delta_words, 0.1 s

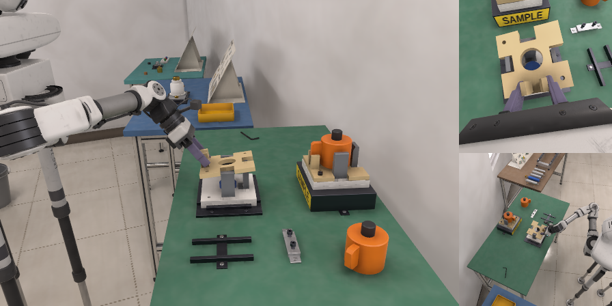R -82 439 952, 60 79 -9, 2 -12 -99, 44. Base. Camera 559, -1 41 91, 100 4 0

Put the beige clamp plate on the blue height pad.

R down 2 close 10 B500500500
